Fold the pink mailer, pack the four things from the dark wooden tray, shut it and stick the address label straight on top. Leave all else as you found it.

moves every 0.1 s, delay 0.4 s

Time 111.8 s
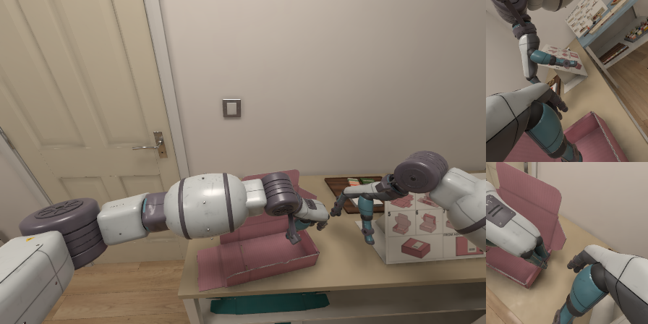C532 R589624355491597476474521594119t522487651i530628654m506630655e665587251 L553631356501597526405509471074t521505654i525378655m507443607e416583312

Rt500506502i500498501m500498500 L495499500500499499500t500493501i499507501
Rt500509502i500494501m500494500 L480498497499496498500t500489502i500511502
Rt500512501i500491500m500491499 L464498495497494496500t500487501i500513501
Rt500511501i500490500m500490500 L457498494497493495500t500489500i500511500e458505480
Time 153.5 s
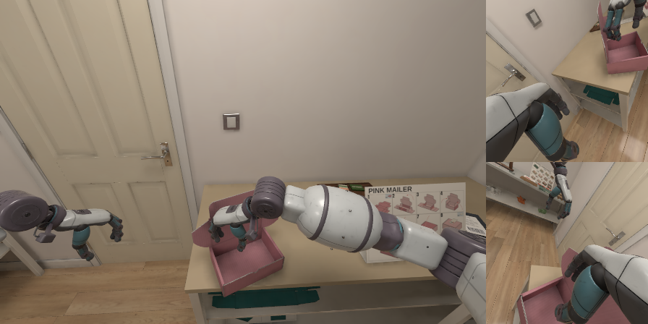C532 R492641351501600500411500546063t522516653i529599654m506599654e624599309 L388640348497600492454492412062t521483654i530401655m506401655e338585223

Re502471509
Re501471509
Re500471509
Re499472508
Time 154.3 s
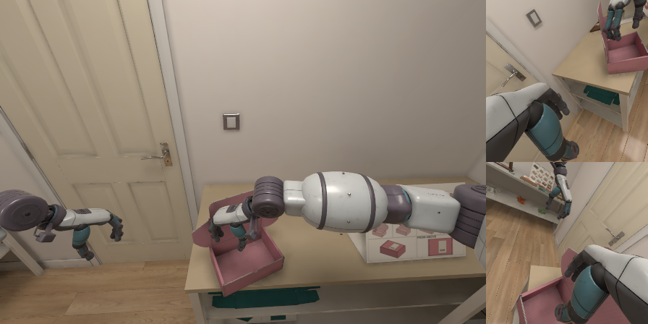C532 R491641351500600500411500546063t522516653i529599654m506599654e626575317 L388640348496600492454492412062t521483654i530401655m506401655e338585223

Re494471507
hold
Re498491502
hold
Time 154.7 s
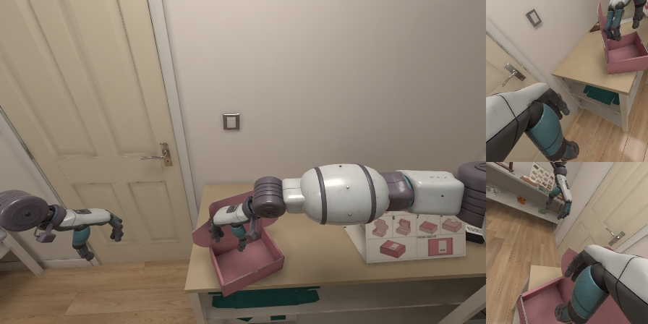C532 R492641351500600500412500547063t522516653i529599654m506599654e625563321 L388640348497600492454492412062t521483654i530401655m506401655e338585223

hold
hold
hold
hold
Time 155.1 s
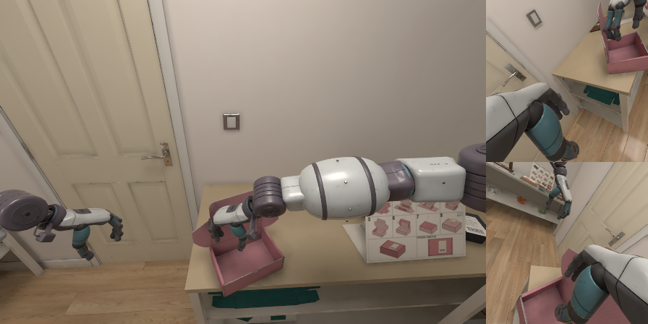C532 R491641351500600500411500547063t522516653i529599654m506599654e624555323 L388640348497600492454492412062t521483654i530401655m506401655e338585223

B500497501
B499494502
B499491504
B499489505
B499486507
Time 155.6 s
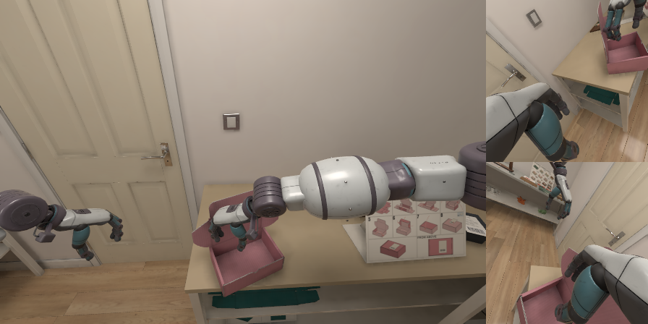C532 R492641351500600500411500547063t522516653i529599654m506599654e624554323 L388640348497600492454492412062t521483654i530401655m506401655e338585223

B498484508
B498481509
B497478510
B497475511
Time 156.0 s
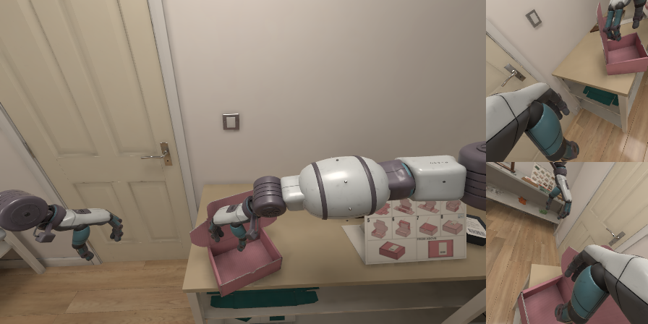C532 R492641351500600500411500547063t522516653i529599654m506599654e624555323 L388640348497600493454492412062t521483654i530401655m506401655e338585223

B497473513
B497472514
B497470514
B497468515
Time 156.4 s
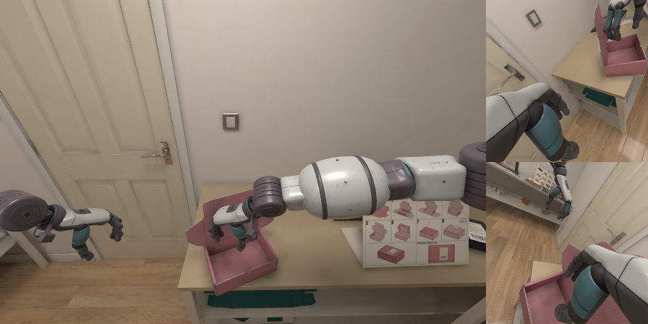C532 R492641351500600500411500546063t522516653i529599654m506599654e624555323 L388640348497600492454492412062t521483654i530401655m506401655e339585223

B497465516
B496464517
B496463517
B496462518
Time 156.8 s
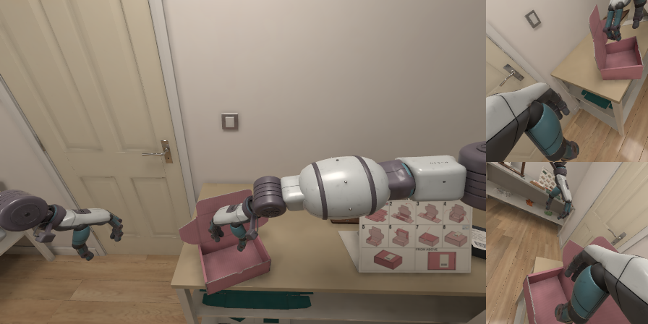C532 R492641351500600500411500547063t522516653i529599654m506599654e623555322 L388640348497600493454492412062t521483654i530401655m506401655e337585224

B496461518
B496460519
B496459519
B496459519
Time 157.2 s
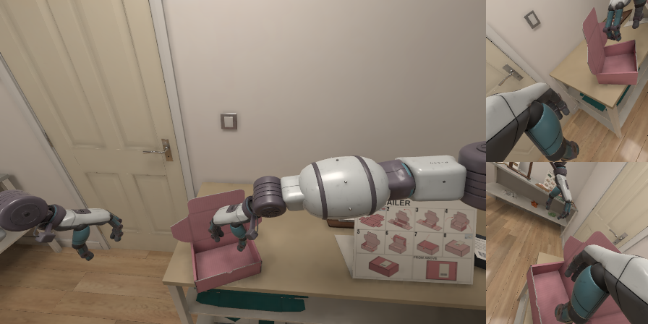C532 R491641351500600500411500547063t522516653i529599654m506599654e622555322 L388640348497600493454492412062t521483654i530401655m506401655e336585224

R501500500 B496459519
B496459519
B496460519
B496460519
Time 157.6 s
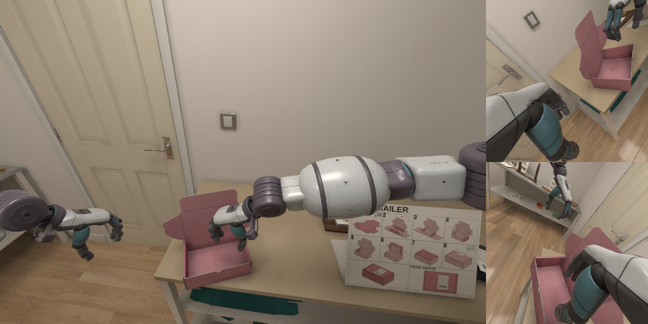C532 R492641351500600500411500546063t522516653i529599654m506599654e622555322 L388640348497600493454492412062t521483654i530401655m506401655e336585224

B496461518
B496461518
B496463517
B496464517
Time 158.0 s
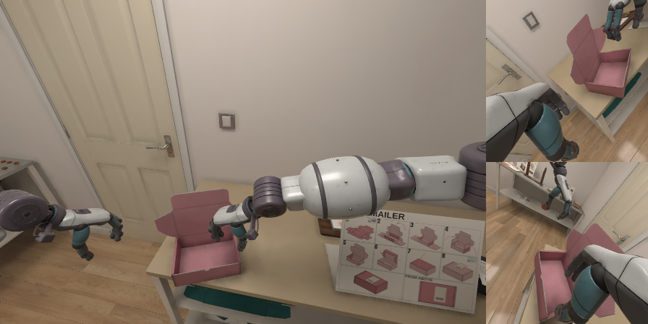C532 R492641351500600500411500546063t522516653i529599654m506599654e622555322 L388640348497600493454492412062t521483654i530401655m506401655e336585224

B497465516
B497467516
B497469515
B497471514
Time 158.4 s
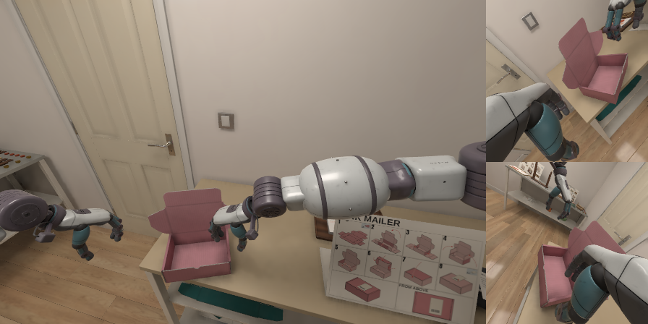C532 R491641351500600500411500546063t522516653i529599654m506599654e622555322 L388640348496600493454492412062t521483654i530401655m506401655e336585224

B497473512
B497475511
B497477510
B498480510
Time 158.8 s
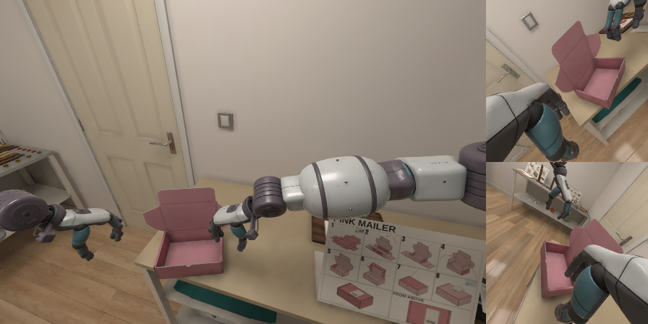C532 R491641351500600500411500546063t522516653i529599654m506599654e623555322 L388640348496600493454492412062t521483654i530401655m506401655e337585224

B498483508
B498486507
B499488506
B499491504
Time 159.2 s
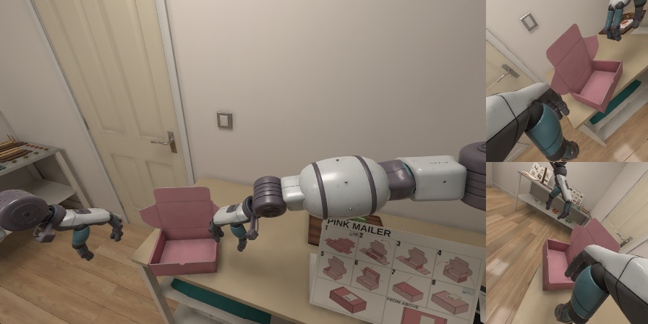C532 R491641351500600500411500546063t522516653i529599654m506599654e623555322 L388640348496600493454492412062t521483654i530401655m506401655e337585224

B499494503
hold
hold
hold
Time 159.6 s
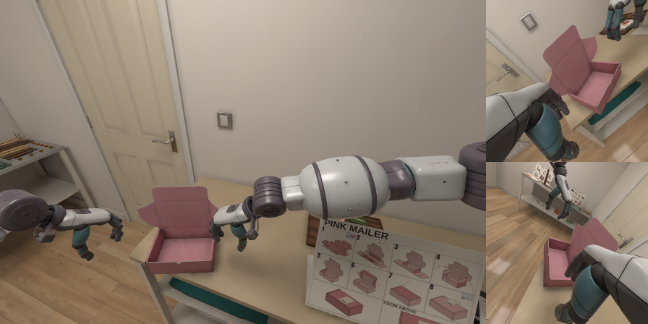C532 R492641351500600500411500546063t522516653i529599654m506599654e623555322 L388640348496600493454492412062t521483654i530401655m506401655e338585224

R515508513t500498500i500502500m500503500
R531516527500501500500t500497500i500504500m500504500
R540521534
R540520533500502500500e516499488
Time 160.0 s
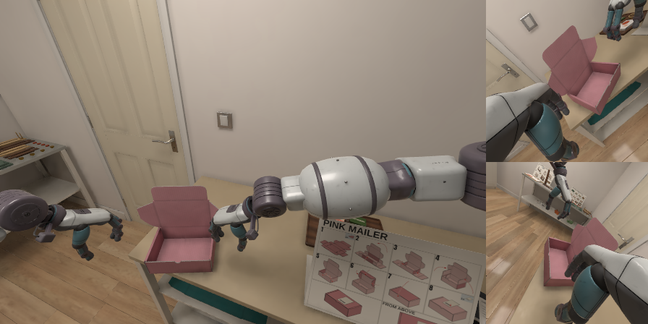C532 R492641351500600500411500547063t522516653i529599654m506599654e624555322 L388640348496600493454492412062t521483654i530401655m506401655e338585223

R537519534e512498491
R533516537e508499494
R527514541500501500500e501501499
R523509546500502500500e496501503
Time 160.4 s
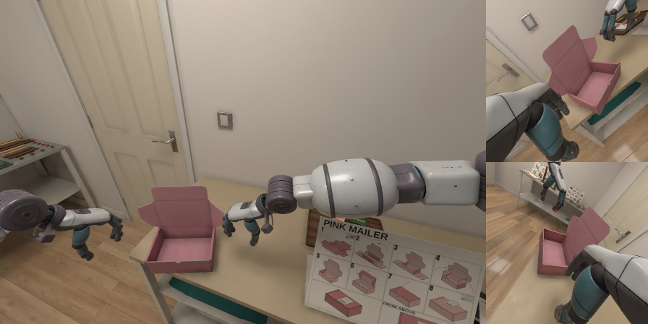C532 R504647361500600500412500547069t521514653i530603654m506603654e629555319 L388640348497600493454492412062t521483654i530401655m506401655e338585223

R524505546e496501503
R529503542501502500500e499503500
R537500534501502500500e508504493
R545499525e514504488
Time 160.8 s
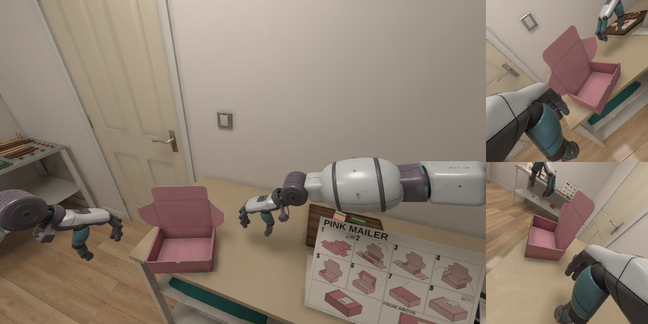C532 R518654380500600499413500549069t521513653i530603654m506603654e632555317 L388640348496600493454492411062t521483654i530401655m506401655e338585223

R550500519500501500500e518505484
R551499517501502500500e518505483
R551500516e517505484
R550501516500501499500e514505486
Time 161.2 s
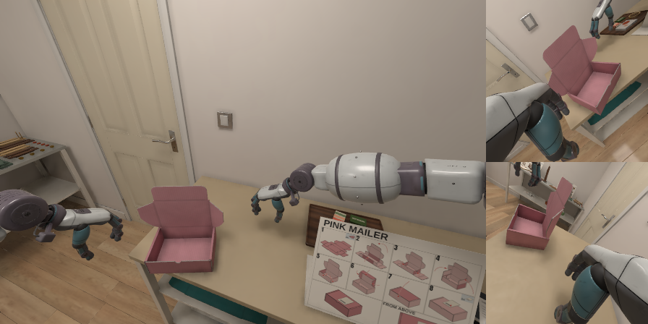C532 R531655394500600500414500551069t521513653i530603654m506603654e633556316 L388640348497600492454492412062t521483654i530401655m506401655e338585223

R550501516500501499500e512506487
R551500516500502500500e511505487
R551503514e510506489
R552505512500501500500e509506490
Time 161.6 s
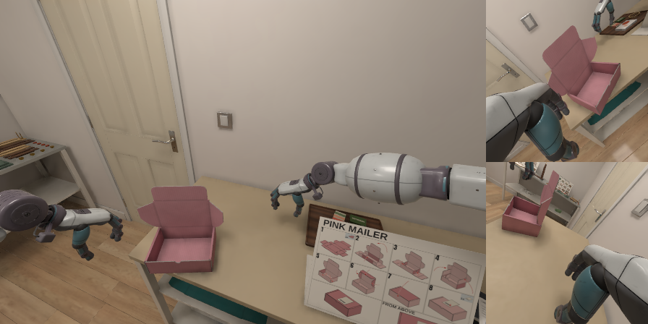C532 R552654401499600500415499552069t521513653i530603654m506603654e640558309 L388640348497600492454492412062t521483654i530401655m506401655e338585223

R551506510500501499500
R551505510500502499500
R552509508
R552510508500501500500e503507494
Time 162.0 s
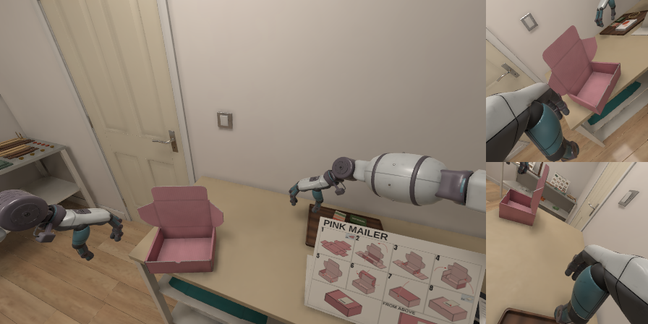C532 R577656408499600500416500554069t521513653i530603654m506603654e646562302 L388640347497600492454492412062t521483654i530401655m506401655e338585223

R552509508501501500500e502505496
R550508507500502500500
R541508505
R529506504500501499500
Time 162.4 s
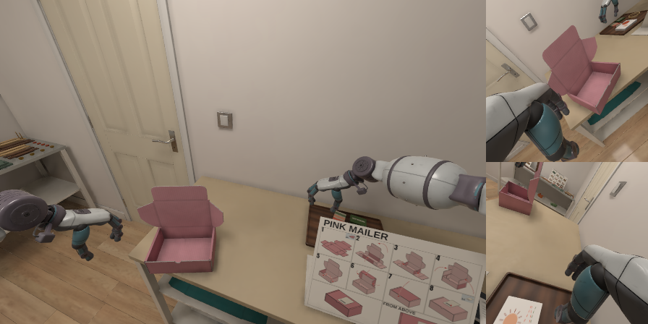C532 R596658411500600500417500555069t521513653i530603654m506603654e648565300 L388640348497600492454492412062t521483654i530401655m506401655e338585223

R514503503
R504501501
R500499500
hold
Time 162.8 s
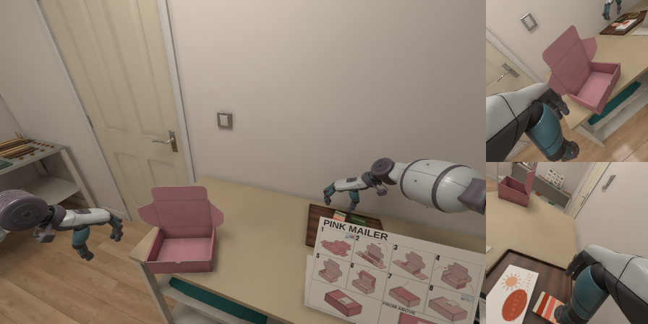C532 R615661414499600500418499557069t521513653i530603654m506603654e648568298 L388640348496600492454492412062t521483654i530401655m506401655e338585223

hold
hold
R501516500t500503500i500496500m500497500
R503531499t500505500i500497500m500499500
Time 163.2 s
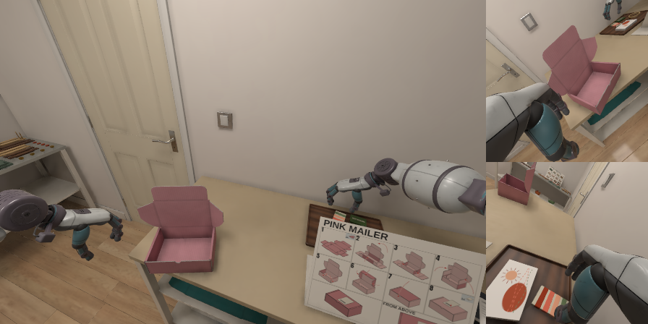C532 R618662414500600500418500557069t521513653i530603654m506603654e648569299 L388640348497600492454492412062t521483654i530401655m506401655e338585223

R503540498t500511500i500494500m500497500e490518507
R502535500t500501500i500499500e490515507
R500527500t500504500i500496500m500498500
R500520499t500496500i500501500
R500512499
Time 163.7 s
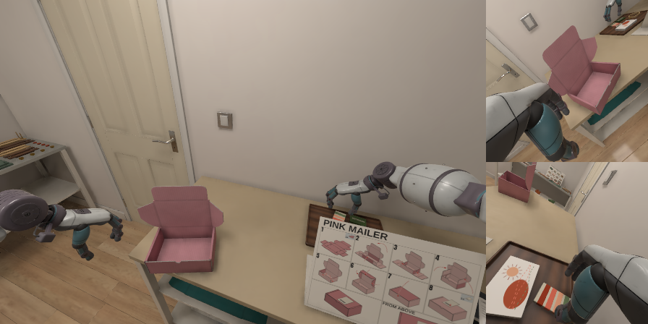C532 R618668414500600500418500557065t522515653i529601654m506601654e646572300 L388640348497600492454492412062t521483654i530401655m506401655e338585223

R500509499
R501507499
hold
Rt500498501
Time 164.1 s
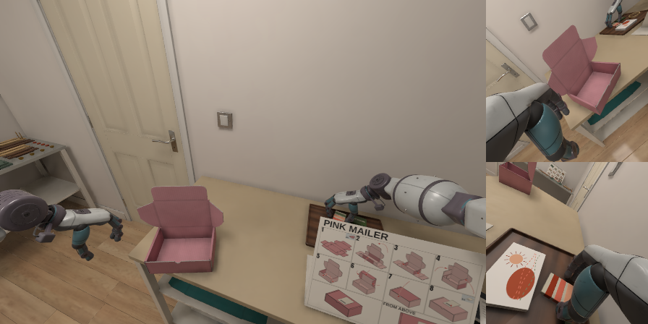C532 R619680414500600500418500557058t522520653i529597654m506599654e642578302 L388640348496600492454492412062t521483654i530401655m506401655e338585223

hold
R501506499t500501501i501499501m500499501
R501504499t500504500i500495500m500496500
R501503499m500495500
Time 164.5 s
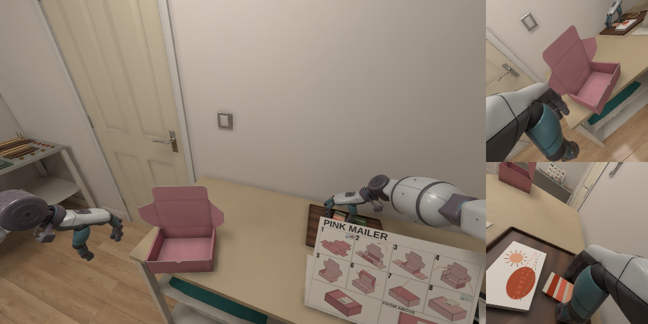C532 R619681415500600500418500557061t521518653i529599654m506599654e642579303 L388640348497600493454492412062t521483654i530401655m506401655e339585224

Rt500505500i500495500m500495500
Ri500495500m500495500
Rt500505500m500495500
Ri500495500m500495500
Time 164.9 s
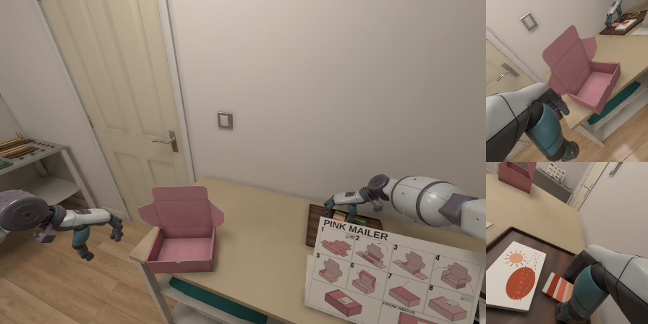C532 R619681414500600500418500557060t521518654i530598655m506598655e642579303 L388640348497600492454492412062t521483654i530401655m506401655e339585224

Rt500505500i500495500m500495500
Rt500506500i500495500m500499500
Rt500501500i500495500m500501500
Rt500503500i500499500m500499500
